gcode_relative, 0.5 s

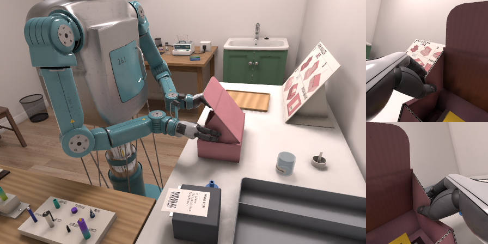R 478 -110 104, 88 31 -36, 44 -82 36, 1, tips 18 38 124, 21 57 126, 4 49 124. L 477 111 103, 89 -30 -35, -42 -83 -36, 0, tips 17 -37 124, 21 -54 126, 5 -47 124. Base. Camera 576 -777 553, -26 82 -50, 96 27 -6

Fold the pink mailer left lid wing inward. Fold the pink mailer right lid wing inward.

T1 G91 G1 X-23.8 Y-3.6 Z6.2 A-0.5 B0.4 C0.9 S18.4
T1 M100 (thumb) -0.2 -11.6 0.8
T1 M100 (index) 0.1 11.9 0.3
T1 M100 (middle) -0.1 13.6 0.3
T2 G91 G1 X-2.6 Y-0.2 Z-10.6 A0.0 B-2.4 C-0.2 S0.0
T2 M100 (thumb) -1.8 0.1 0.6
